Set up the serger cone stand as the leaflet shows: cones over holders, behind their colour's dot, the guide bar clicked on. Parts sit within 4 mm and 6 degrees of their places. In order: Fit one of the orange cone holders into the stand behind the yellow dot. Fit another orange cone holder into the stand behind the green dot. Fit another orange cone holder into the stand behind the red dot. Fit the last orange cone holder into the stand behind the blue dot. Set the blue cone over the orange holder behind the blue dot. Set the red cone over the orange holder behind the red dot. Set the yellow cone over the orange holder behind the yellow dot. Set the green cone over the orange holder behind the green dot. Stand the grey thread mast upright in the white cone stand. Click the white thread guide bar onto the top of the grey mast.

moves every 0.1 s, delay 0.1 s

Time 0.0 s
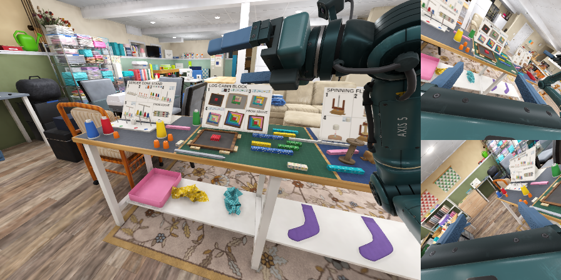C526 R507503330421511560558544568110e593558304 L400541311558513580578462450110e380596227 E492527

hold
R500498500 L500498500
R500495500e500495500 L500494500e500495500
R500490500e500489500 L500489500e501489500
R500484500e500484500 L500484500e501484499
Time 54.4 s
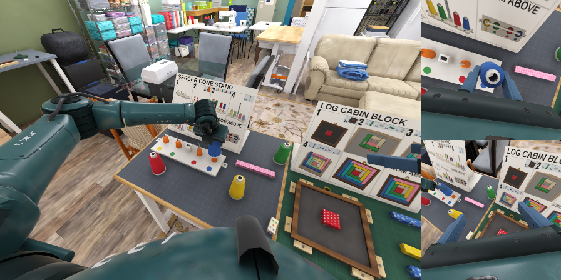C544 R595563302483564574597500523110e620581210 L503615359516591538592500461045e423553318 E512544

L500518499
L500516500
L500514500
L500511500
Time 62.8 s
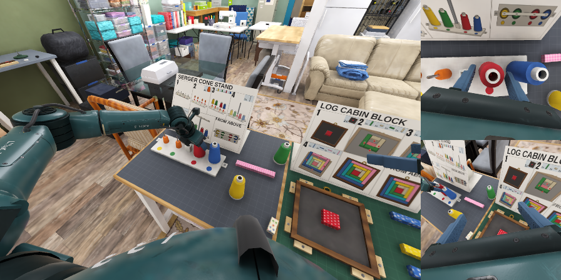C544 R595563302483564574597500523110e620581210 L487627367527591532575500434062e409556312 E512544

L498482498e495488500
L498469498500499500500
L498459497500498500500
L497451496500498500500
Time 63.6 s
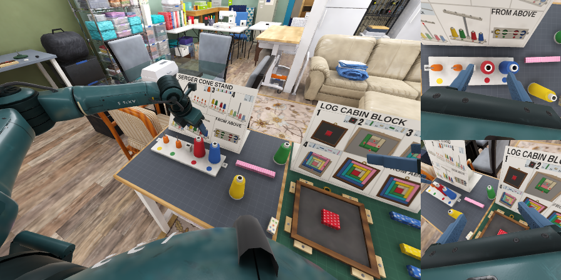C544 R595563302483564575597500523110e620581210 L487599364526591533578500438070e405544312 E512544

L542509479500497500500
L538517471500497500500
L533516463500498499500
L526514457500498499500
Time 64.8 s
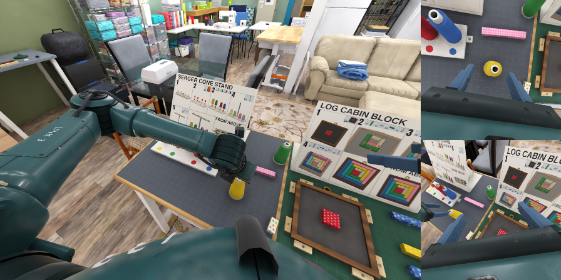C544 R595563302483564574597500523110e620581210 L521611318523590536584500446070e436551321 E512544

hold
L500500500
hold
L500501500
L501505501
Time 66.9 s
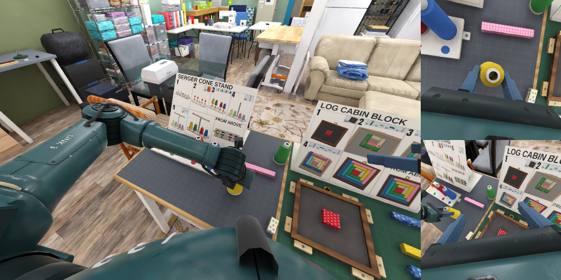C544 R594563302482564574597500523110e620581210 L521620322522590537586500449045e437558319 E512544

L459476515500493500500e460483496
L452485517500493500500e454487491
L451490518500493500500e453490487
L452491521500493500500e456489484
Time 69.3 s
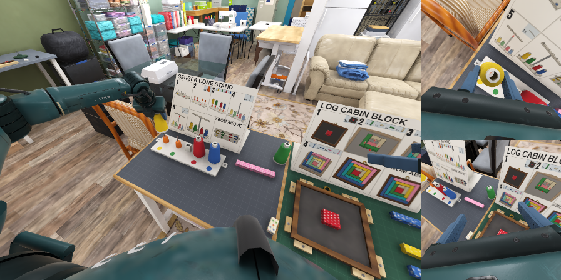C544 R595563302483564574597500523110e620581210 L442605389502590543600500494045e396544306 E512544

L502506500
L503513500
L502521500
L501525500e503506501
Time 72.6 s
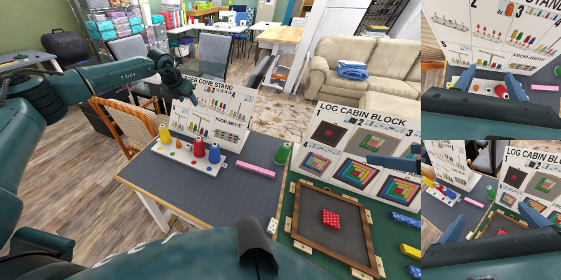C544 R595564302483564574597500523110e620581210 L479589394528587541585498447062e411540315 E512544

L554515495502509499500
L553516489502509499500
L552515484502510499500
L550515482501510499500
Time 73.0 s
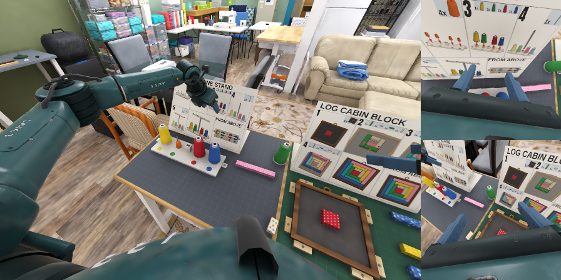C544 R595564302483564574597500523110e620581210 L503596391535585539576499435062e425544319 E512544

L548514481501509499500
L544513481501508500500e525505502
L534510486501506500500e520501501
L522506491501504499500
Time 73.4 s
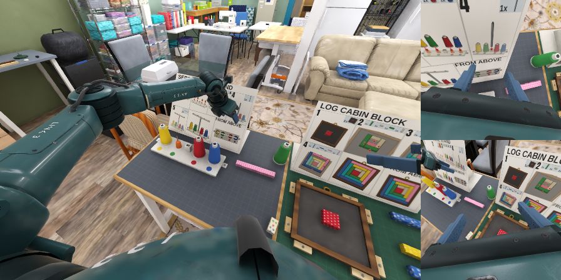C544 R595563302483564574597500523110e620581210 L523602382540584535567499425062e437548321 E512544

L510502496
L503501498500501500500
L500500500
hold
B500499499
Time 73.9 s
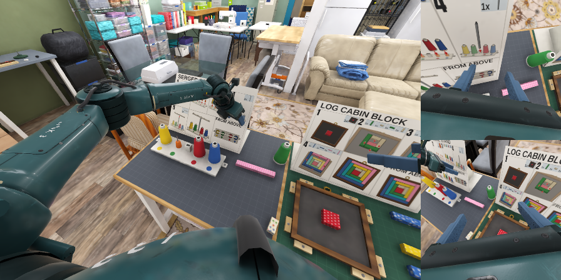C544 R595563302483564574597500523110e620581210 L527603381542584535565500424062e441548321 E512544

B499495490
B497488474
B496479458
B495473447
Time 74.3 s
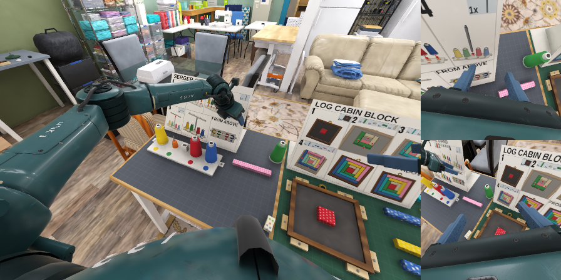C544 R595563302483565574597500523110e621581210 L527603381542584535565499424062e441548321 E512544

B494471442
B494473444
B495478454
B497485469
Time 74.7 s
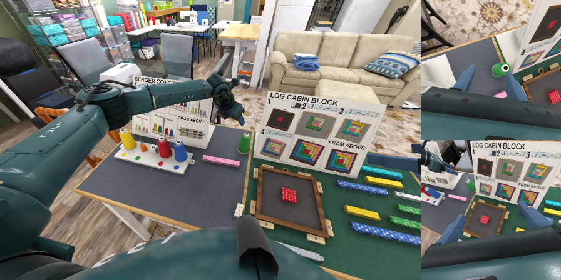C544 R594563302482564574597500523110e621581207 L527603381542584535565499424062e444548322 E512544

B498494487
hold
hold
hold
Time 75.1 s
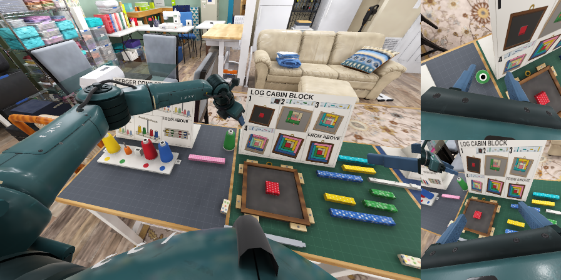C544 R594563302482564575597500523110e620581210 L526603381541584535565500424062e440548321 E512544

hold
hold
hold
hold
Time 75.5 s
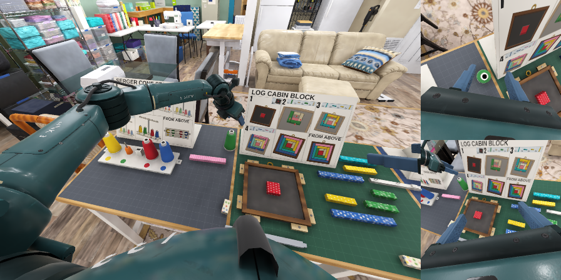C544 R594563302482564574597500523110e620581210 L526603381542584535565500424062e440548321 E512544

hold
L499494499499498501508
L497489498499496501500
L494495497498493502500
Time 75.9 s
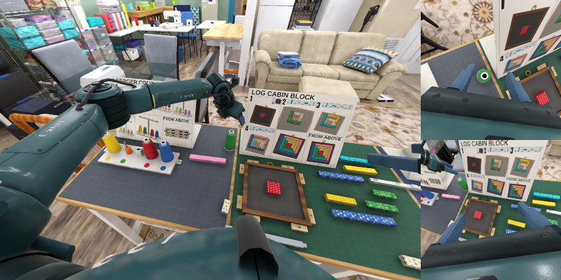C544 R595563302483564574597500523110e620581210 L526601381540585535566499425070e441547321 E512544

L491508496497491504500
L491522495497491504500
L492532494497493503500
L493529495498496501500
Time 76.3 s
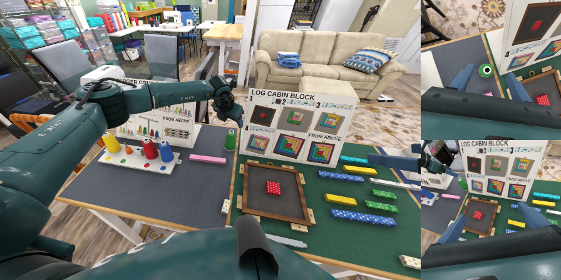C544 R595563302483564574597500523110e620581210 L523606379532588536575500434070e440546321 E512544

L495518497500498500500
L497509498
hold
L500500500
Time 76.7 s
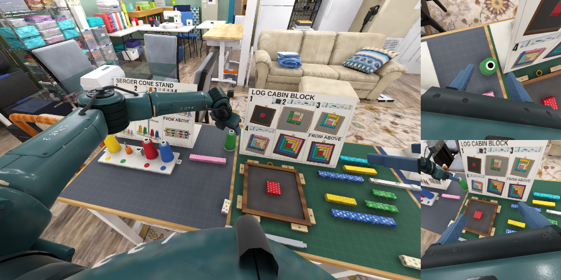C544 R595563302483564574597500523110e620581210 L521613377531588536577500436070e440550321 E512544

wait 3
L501505501
L503512503
L504521505
L505526507
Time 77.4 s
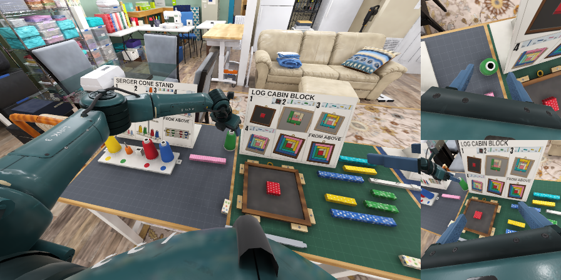C544 R595563302483564574597500523110e620581210 L522616378531588536577500436070e441551321 E512544

L504524505
L503519504
L502514504
L502511503500500500462
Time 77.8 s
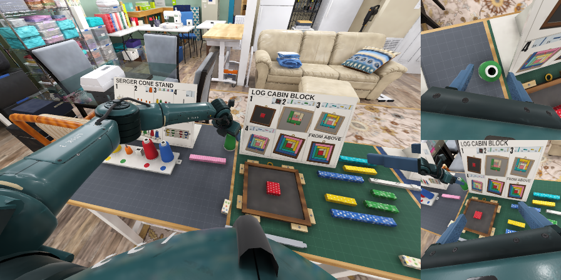C544 R595563302483564574597500523110e620581210 L523625380531588536577500436070e446557320 E512544

L502506501
L501503500
hold
hold
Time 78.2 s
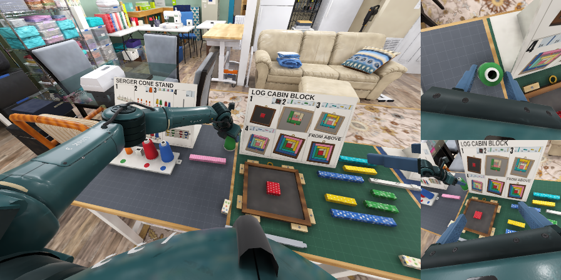C544 R595563302483564574597500523110e620581210 L524629381531588536577500436052e448559319 E512544

hold
hold
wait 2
L498493500500498500500
L496483500500496500500
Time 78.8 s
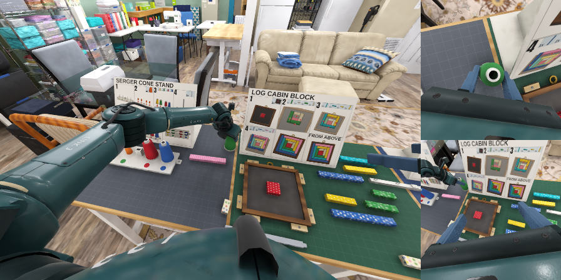C544 R595563302483564574597500523110e620581210 L524629381531588536577500436045e448559319 E512544

L492469500500493500500
L488460500500491500500
L479456499500489500500
L471458497500487500500
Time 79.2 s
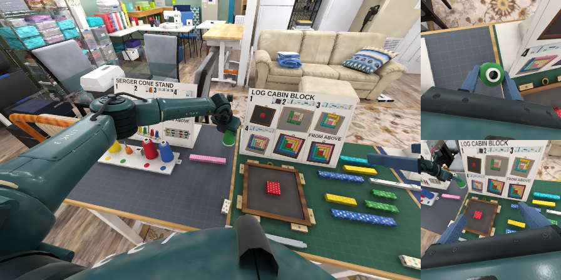C544 R595563302482564574597500523110e620581210 L520617381527588539582500443045e443552321 E512544

L461465496500486500500
L454476496499487500500e463482496
L449484496499488500500e460485493
L447490495500488500500
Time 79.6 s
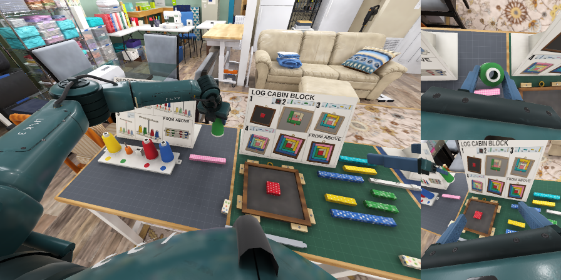C544 R595563302482564574597500523110e620581210 L505602380519588543592500460045e428543320 E512544

L445493494500488500500
L446492495500488500500
L446492495499488501500
L447492495499488501500
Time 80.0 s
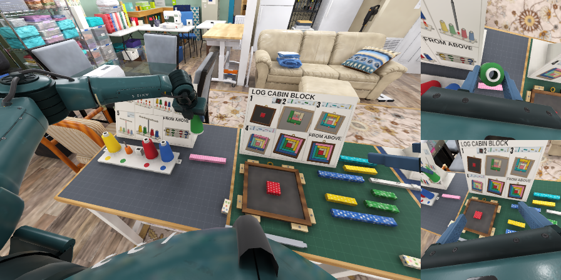C544 R595562302482564574597500523110e620581210 L481598378511588546597500478045e410540315 E512544

L447492495500488500500
L446492494500488500500e467494477
L446492494500488500500
L447493494500489500500
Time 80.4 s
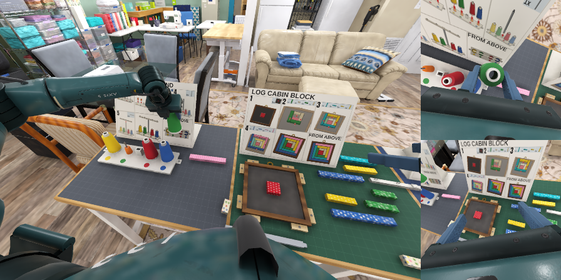C544 R595563302482564574597500523110e620581210 L458594375502588547600500495045e396538306 E512544

L446493494500488500500
L447492494500488500500
L447493495500489500500
L446496495499489500500
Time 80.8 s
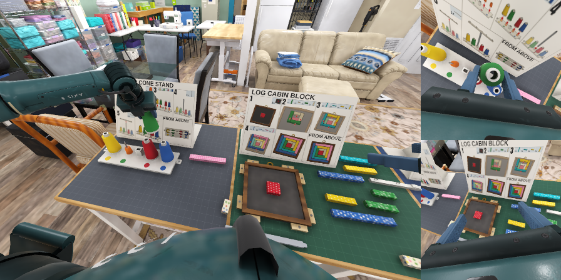C544 R595563302482564574597500523110e620581210 L438592373495588547599500511045e384538295 E512544

L448506494499490501500
L452517494500492501500
L460526496500495500500
L468531497e492504487
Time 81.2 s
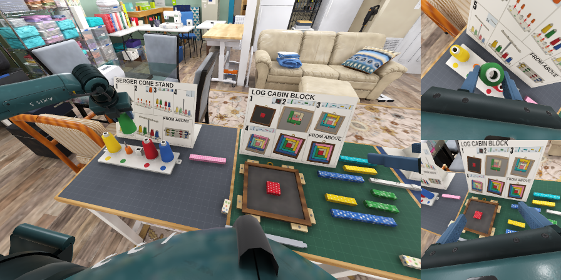C544 R595563302482564574597500523110e620581210 L415592371488588545597500526045e376540284 E512544

L479527498e495501493
L488518498
L495508499
hold
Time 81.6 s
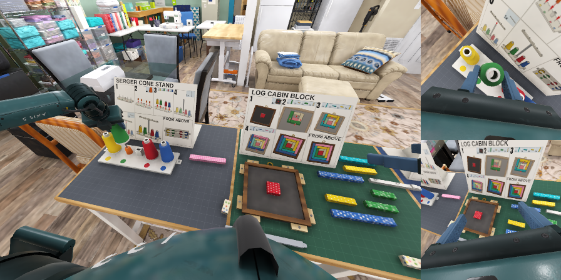C544 R595563302483564574597500523110e620581210 L403604370487588545596500529045e374541280 E512544

L500500500
hold
L500501501
L501505502
L502512503
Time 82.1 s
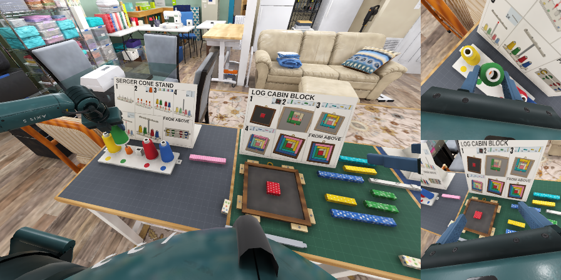C544 R595563302483564574597500523110e620581210 L402606370487588545596500529045e374541280 E512544

L502520503
L501524502
L500523501
L500519501
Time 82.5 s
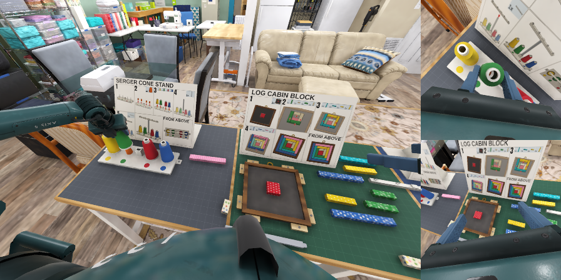C544 R595563302483564574597500523110e620581210 L403615371487589544596500529045e376543283 E512544

L500518500
L500517500
L500515500
L500512500
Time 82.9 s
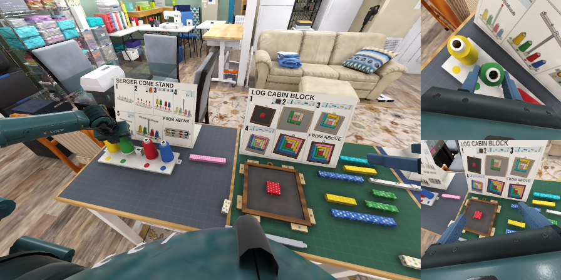C544 R595563302483564574597500523110e620581210 L403623371487589545596500529045e377545285 E512544

L500509499
L500505500501499500517
hold
L500501500500500500500
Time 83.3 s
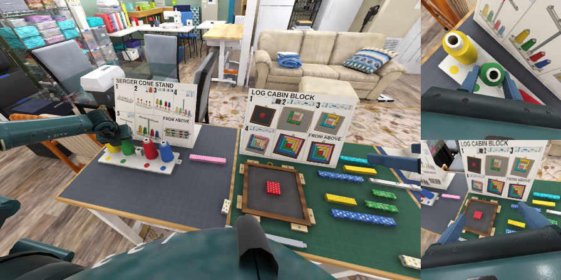C544 R595563302483564575597500523110e620581210 L403626371486588545596500529052e377546286 E512544

hold
hold
hold
L500492499499502501500
L501483498497505502500
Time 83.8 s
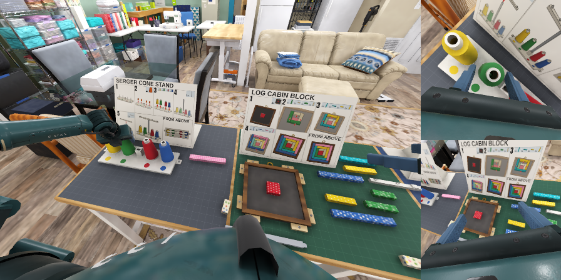C544 R595563302483564574597500523110e620581210 L403626371486588545596500529062e377546286 E512544

L501470497495508503500
L501459495494511504500
L502452495493513505500
L502449494493514506500
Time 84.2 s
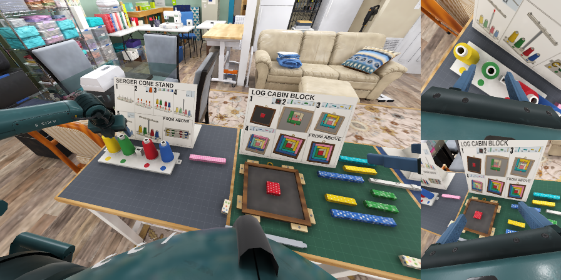C544 R595563302483564574597500523110e620581210 L403611370488591540599507515062e376543283 E512544

Re500501500 L503449494492515506500e499486499
L505451492492515506500
L510460488492515506500
L516472483491515506500
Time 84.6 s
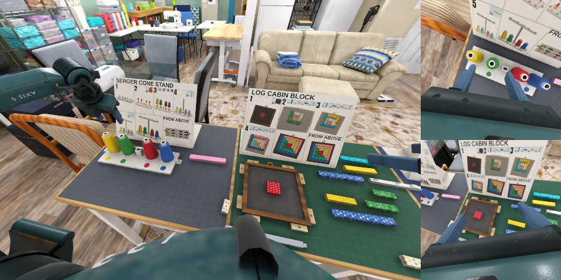C544 R595563302483564575597500523110e620581210 L405590367487593533598516492062e375538282 E512544

L524484479491515506500
L530497474492515506500
L536508470492515506500
L538515468492515506500
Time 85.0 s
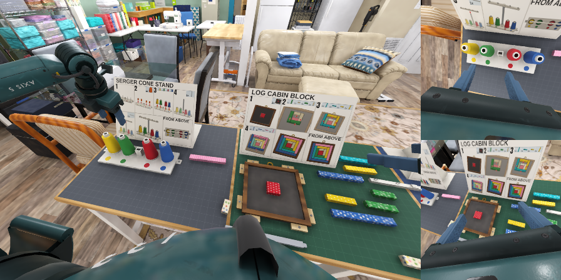C544 R595563302483564574597500523110e620581210 L416584356485596525592522468062e376536284 E512544

L539517468492514505500
L539517469492514505500e510497515
L541518469492515506500e515497521
L540518470492514506500e520499525
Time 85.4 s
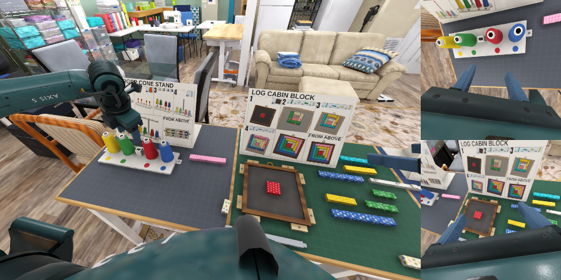C544 R595563302483564574597500523110e620581210 L433592342482597517580525446062e380536289 E512544

L542519472492514505500e525499528
L543518474492514505500e531500531
L544517477492514505500
L545518479492515506500
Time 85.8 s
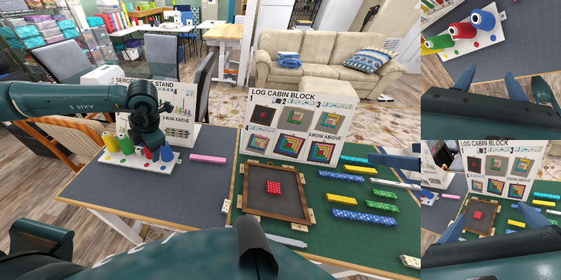C544 R594562302483564574597500523110e620581211 L451599330476597510564524427062e390535301 E512544

L546518482492515506500
L547518485492515505500
L548517488492514505500
L549517489492514505500
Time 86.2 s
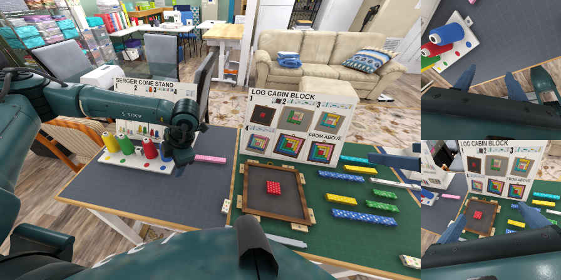C544 R595562302483564574597500523110e620581211 L471607323469595505544519412062e411538315 E512544

L549517492492514505500
L548517493492514505500
L548517494493515505500
L548517494493515505500
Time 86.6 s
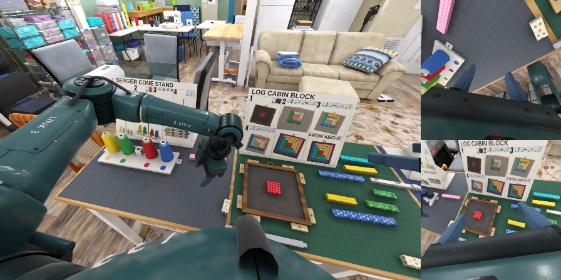C544 R595562302483564574597500523110e620581211 L492614319462592501524511403062e436544321 E512544

L547516494493514505500
L542515494494512504500
L531511496496509503500
L521507498497506502500
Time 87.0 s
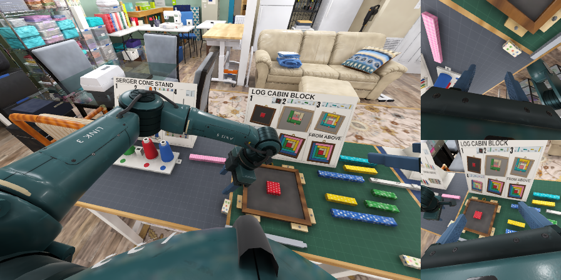C544 R594563302483564574597500523110e620581211 L509620316456590500506503400062e461550319 E512544

L510504500
hold
hold
hold
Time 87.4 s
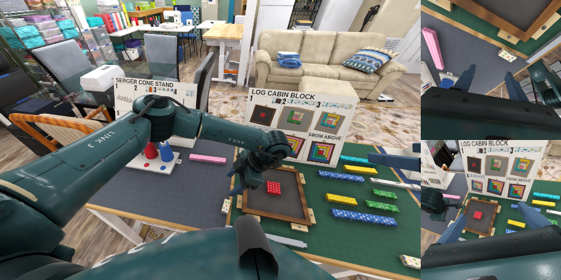C544 R595562302483564574597500523110e620581211 L515622316454589500500500400062e468551317 E512544

hold
hold
B498498498
B493493492
B485486484
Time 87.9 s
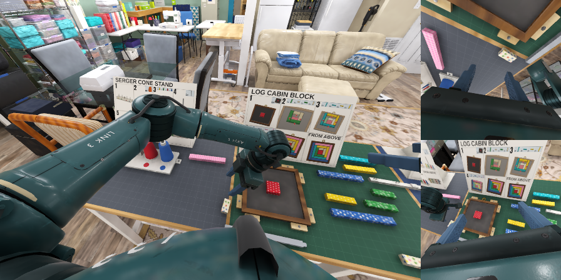C544 R595562302483565574597500523110e620581211 L515622316454589500500500400062e467551317 E512544

B478478476
B472473470
L501499499500501500500 B469470466
B468469465
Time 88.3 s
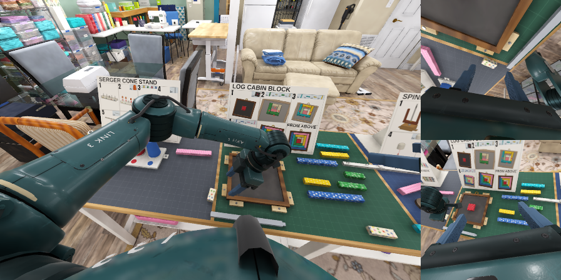C544 R595563302483564574597500523110e619581214 L515622316454589500500500400062e465551318 E512544

B469469466
B472473470
B477478476
B484485483
